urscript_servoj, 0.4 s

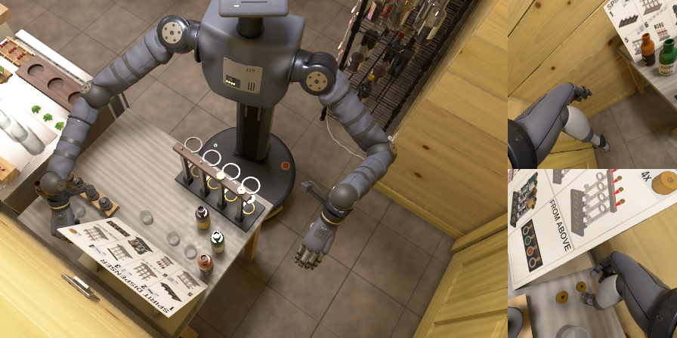R joints 53 44 -56 50 85 -46 -33, 667 -404 57, 0 0 -100, 91 41 0, 23, tips 15 21 124, 15 74 126, 6 43 74, -10 40 66, -22 39 59. L joints 25 54 -8 113 57 -84 10, 520 340 242, 0 0 -100, -97 26 0, 96, tips 15 12 123, 21 -106 124, 4 -106 125, -13 -107 122, -28 -104 102. Torso joints 740. Base. Camera 885 224 1463, -41 -8 -91, -29 96 4
servoj([0.9247, 0.7739, -0.9699, 0.8785, 1.4892, -0.7974, -0.5751]) # right
rq_move(195) # right
set_thumb([0.015, 0.021, 0.124]) # right
set_index([0.015, 0.074, 0.126]) # right
set_middle([0.006, 0.043, 0.074]) # right
set_ring([-0.010, 0.040, 0.066]) # right
set_little([-0.022, 0.039, 0.059]) # right
servoj([0.4368, 0.9376, -0.1442, 1.9724, 1.0018, -1.4576, 0.1807]) # left
rq_move(0) # left
set_thumb([0.015, 0.012, 0.123]) # left
set_index([0.021, -0.106, 0.124]) # left
set_middle([0.004, -0.106, 0.125]) # left
set_ring([-0.013, -0.107, 0.122]) # left
set_little([-0.028, -0.104, 0.102]) # left
set_torso([0.740])
set_base([0.000, 0.000, 0.0000])

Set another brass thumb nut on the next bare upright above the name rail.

servoj([0.8918, 0.7012, -0.9414, 0.7514, 1.5208, -0.7530, -0.6890]) # right
rq_move(196) # right
set_thumb([0.016, 0.021, 0.124]) # right
set_index([0.015, 0.073, 0.126]) # right
set_ring([-0.010, 0.040, 0.065]) # right
set_little([-0.022, 0.039, 0.060]) # right
set_base([0.000, 0.000, -0.0006])
